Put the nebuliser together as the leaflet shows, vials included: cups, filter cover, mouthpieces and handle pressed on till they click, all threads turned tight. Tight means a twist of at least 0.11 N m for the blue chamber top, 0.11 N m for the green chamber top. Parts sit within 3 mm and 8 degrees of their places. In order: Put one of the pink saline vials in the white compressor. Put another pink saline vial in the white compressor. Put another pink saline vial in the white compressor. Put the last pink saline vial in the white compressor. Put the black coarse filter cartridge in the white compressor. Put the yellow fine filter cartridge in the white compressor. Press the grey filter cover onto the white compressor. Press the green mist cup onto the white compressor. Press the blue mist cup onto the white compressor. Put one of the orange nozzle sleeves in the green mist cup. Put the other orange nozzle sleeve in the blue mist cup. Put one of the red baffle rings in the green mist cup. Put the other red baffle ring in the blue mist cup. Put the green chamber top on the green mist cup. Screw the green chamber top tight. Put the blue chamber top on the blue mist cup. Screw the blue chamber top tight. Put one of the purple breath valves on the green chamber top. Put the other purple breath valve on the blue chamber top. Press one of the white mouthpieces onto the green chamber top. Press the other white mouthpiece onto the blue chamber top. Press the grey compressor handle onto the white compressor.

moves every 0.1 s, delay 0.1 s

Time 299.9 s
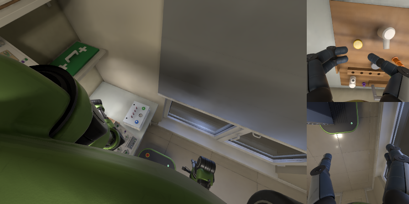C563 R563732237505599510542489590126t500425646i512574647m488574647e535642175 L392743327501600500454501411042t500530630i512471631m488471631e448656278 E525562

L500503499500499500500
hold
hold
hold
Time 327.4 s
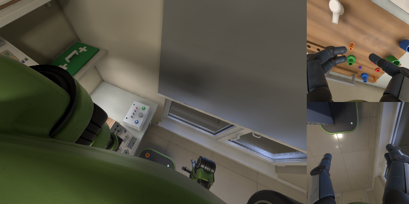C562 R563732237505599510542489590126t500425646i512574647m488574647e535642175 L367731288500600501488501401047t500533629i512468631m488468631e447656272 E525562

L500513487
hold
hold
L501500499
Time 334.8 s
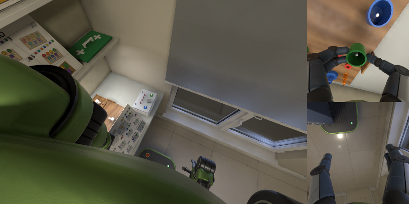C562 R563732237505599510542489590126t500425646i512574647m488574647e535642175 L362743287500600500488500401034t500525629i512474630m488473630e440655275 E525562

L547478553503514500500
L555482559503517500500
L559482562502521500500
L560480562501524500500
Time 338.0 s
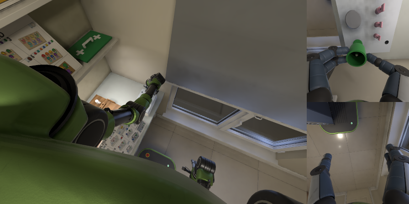C563 R563732237504599510542489590126t500425646i512574647m488574647e534642175 L496726394500600500416500555034t500525629i512474630m488473630e475645310 E525562

hold
hold
hold
L499499498t500495498
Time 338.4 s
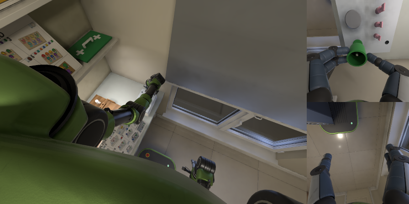C563 R563732237504599510542489590126t500425646i512574647m488574647e534642175 L496726394500600500416500555034t500525630i512474630m488474630e475645310 E525562

hold
hold
L499499499
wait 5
L500500499
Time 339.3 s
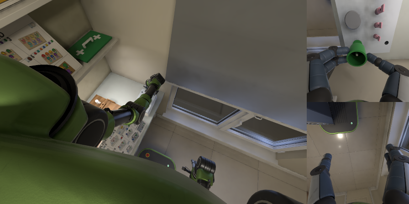C563 R563732237504599510542489590126t500425646i512574647m488574647e534642175 L495726394500600500416500555034t500525630i512474630m488474630e475645309 E525562

L500502499500500499500
L500504500
L499505500
L499506499
L499506499
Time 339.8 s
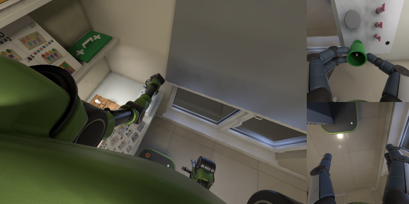C563 R563732237504599510542489590126t500425646i512574647m488574647e534642175 L495727394501600500416501555034t500525630i512474630m488474630e475645310 E525562

L500506499
L500506499
L500506499
L500505499
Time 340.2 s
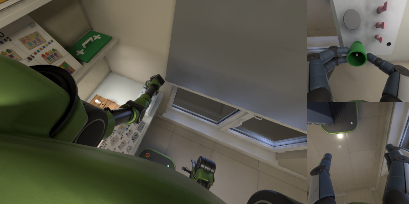C563 R563732237504599510542489590126t500425646i512574647m488574647e534642175 L495729394501600500416501555034t500525630i512474630m488474630e475644311 E525562

L500504499
L500503500
hold
hold
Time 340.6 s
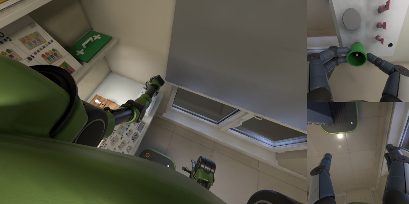C563 R563732237504599510542489590126t500425646i512574647m488574647e534642175 L495731394501600500416501555034t500525630i512474630m488474630e476644311 E525562

hold
hold
L499500499t500491496i500506498m500507498
Lt500484492i500511496m500511496
Lt500481489i500514494m500514494
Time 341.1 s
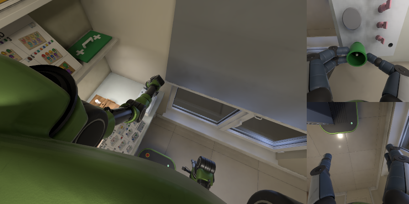C563 R563732237504599510542489590126t500425646i512574647m488574647e534642175 L495731394501600500416501555033t500525629i512474630m488474630e476644312 E525562

Li500515494m500514494
L499501499m500515494
L499502499t500483491
L499504499i500516493
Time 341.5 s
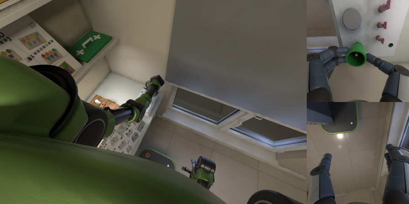C563 R562732237504599510542489590126t500425646i512574647m488574647e534642175 L495731394501600500416501555032t500523628i512474630m488474630e476643312 E525562

L499506499
L499508499
L499509499
L499511499
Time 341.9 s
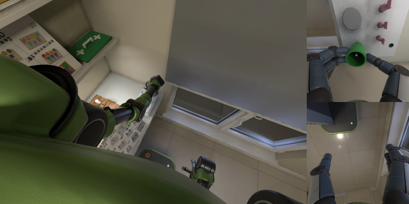C562 R563732238504599510542489590126t500425646i512574647m488574647e534642176 L496732395501600500416501555032t500523628i512473630m488474630e476643313 E525562

L499511499
L499511499
L499511499
L499510499
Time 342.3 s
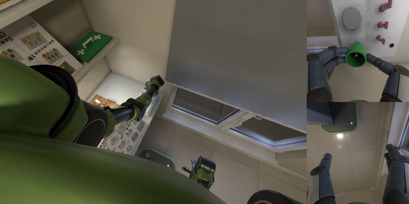C562 R563732238504599510542489590126t500425646i512574647m488574647e534642176 L496732395502600500416502555032t500523628i512473629m488474630e476643314 E525562

L499507499
L499504499
L499500499
L499498499
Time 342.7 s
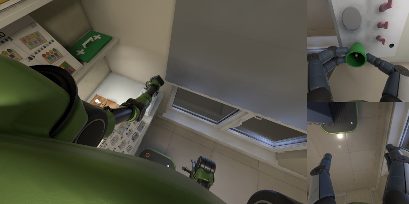C562 R563732238504599510542489590126t500425646i512574647m488574647e534642175 L496732395502600500416502555032t500523628i512473629m488474630e476643313 E525562

L499497499
L499496499
L500496499
hold
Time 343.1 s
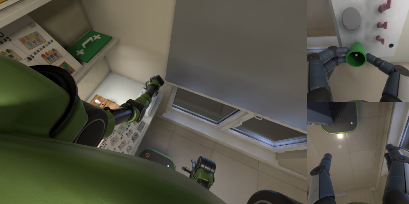C563 R563732237504599510542489590126t500425646i512574647m488574647e534642174 L495731394502600499416502555032t500523628i512474630m488474630e475643311 E525562

Lt500482490i500516494
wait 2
L500498499t500491495i500508497m500508497
L500499499t500501500i500501500m500501500
Lt500502500i500499500m500499500
Lt500502500i500497500m500497500
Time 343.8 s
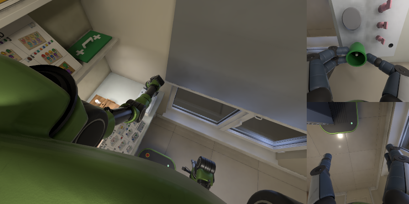C563 R563732237504599510542489590126t500425646i512574647m488574647e534642175 L495731394501600500416501555035t500526629i512473631m488474630e476644311 E525562

Lt500502499i500495500m500496500
Lt500503500m500496500
Lt500503500i500498500m500498500
Lt500503500
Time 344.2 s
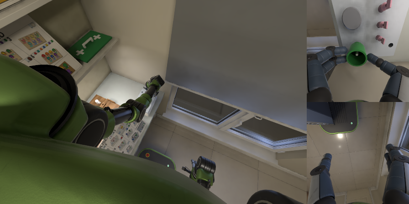C563 R563732237504599510542489590126t500425646i512574647m488574647e534642175 L495731394501600500416501555043t500529629i512469631m488470631e476643311 E525562

Lt500503500
Lt500502501
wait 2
L499490499
L498480499
L491468496499500501500
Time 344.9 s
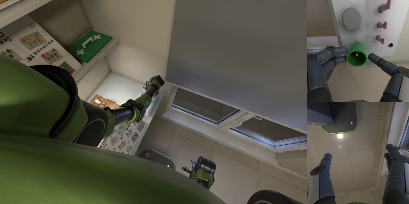C563 R563732237504599510542489590126t500425646i512574647m488574647e534642175 L495730394501600500416501555045t500531630i512469631m488470631e475644310 E525562

L480461492498499501500
L461461486496495502500
L444464481495490501500t500502500i500499500m500499500
L430470476494483500500
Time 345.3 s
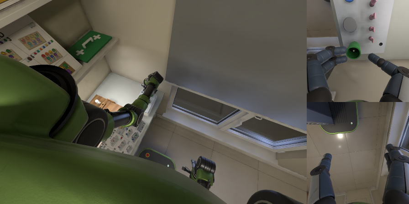C563 R562732237504599510542489590126t500425646i512574647m488574647e534642175 L488719391500600497415501552045t500531630i512469631m488470631e469648304 E525562

L422475473494477498500
L419482470494471497500
L418488466496466496500
L420495461498462496500
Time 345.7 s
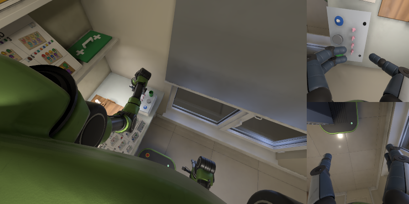C563 R563732237504599510542489590126t500425646i512574647m488574647e534642175 L464711383504600492404506529048t500533630i512468631m488469631e460652297 E525562

L421501456500460497500
L425508452501459497500
L428513448502458499500
L432517444503457500500
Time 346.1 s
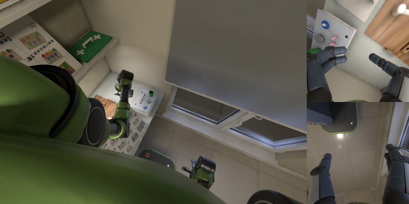C563 R563732237504599510542489590126t500425646i512574647m488574647e535642175 L439712370512599495402511485048t500533630i512468631m488469631e454655287 E525562

L436519441504457501500
L440520437504457503500
L444520435503457504500
L448520431502457504500
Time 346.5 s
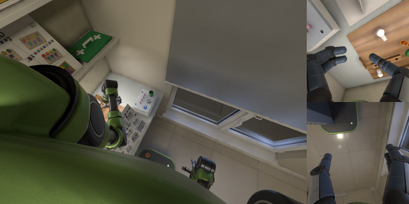C563 R563732237505599510542489590126t500425646i512574647m488574647e535642175 L418718352511599506419512442048t500533630i512468631m488469631e453656275 E525562

L452520429501457504500
L455520426500457504500
L458519425499457505500
L460517423498457504500
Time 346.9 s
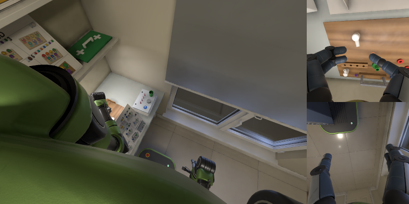C563 R563732237505599510542489590126t500425646i512574647m488574647e535642175 L402724330504599511454512412048t500533630i512468631m488469631e456657267 E525562

L463516422497457503500
L465515421496457501500
L468514421495458500500
L471512425494459499500
